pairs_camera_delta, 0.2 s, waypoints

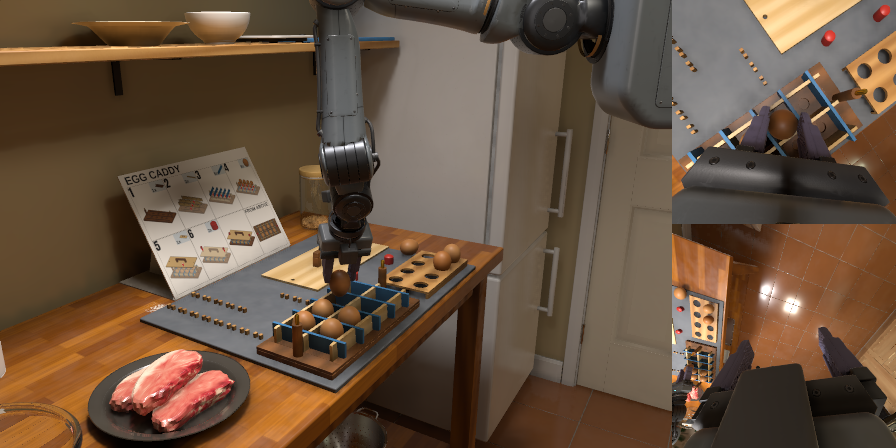R 634 -302 1316, 1 95 30, 100 1 -6, 94. L 7 98 1179, -10 70 71, 98 -6 20, 40. Base. Camera 559, -1 -95 -30

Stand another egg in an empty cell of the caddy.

R: position x=+0 y=+0 z=+0 | L: position x=+0 y=+18 z=+6 rotation rx=-0.8 ry=-0.1 rz=+0.4 grip=-2 | base forward=+0 left=+0 turn_left=+0.0
